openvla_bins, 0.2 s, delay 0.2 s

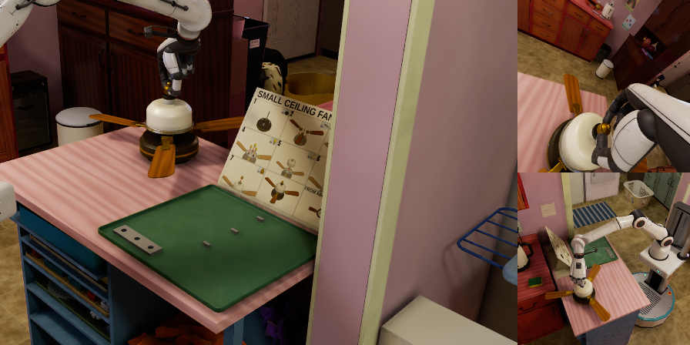R -250 -222 1807, -7 91 41, -38 -40 83, 9, tips 25 44 154, 25 87 156, 9 62 99, -14 58 89, -30 57 80. Base. Camera 765, 6 -90 -42

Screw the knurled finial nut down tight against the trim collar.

128 128 127 125 169 147 0 127 128 128 127 127 127 128 128 126 128 129 126 128 129 126 128 128 128
